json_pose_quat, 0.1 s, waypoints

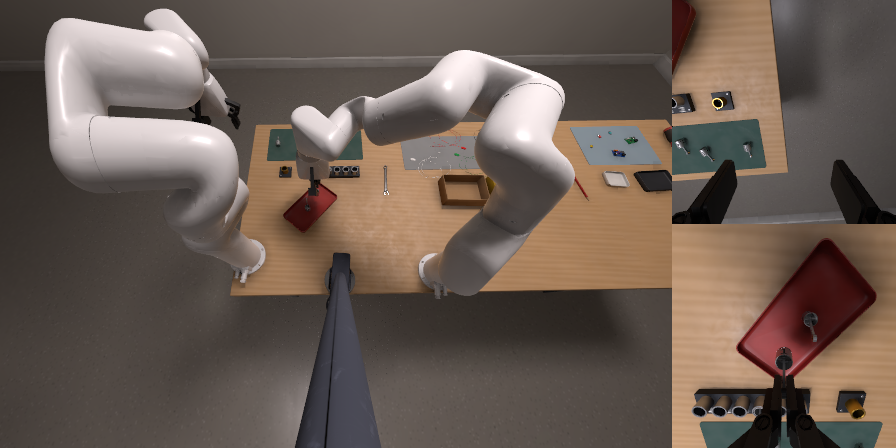R 324 110 110, 0 0 -100, -9 100 0, 4. L 443 419 230, 0 0 -100, 0 100 0, 89. Camera -103 5 783, 37 3 -93, 8 -100 0
{"right": {"position": [0.324, 0.110, 0.110], "rotation": [0.001, 0.047, -0.999, 0.001], "gripper": 0.004}, "left": {"position": [0.443, 0.419, 0.230], "rotation": [0.000, 0.000, -1.000, 0.000], "gripper": 0.089}}

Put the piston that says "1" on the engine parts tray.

{"right": {"position": [0.324, 0.111, 0.070], "rotation": [-0.002, 0.045, -0.999, -0.001], "gripper": 0.000}}
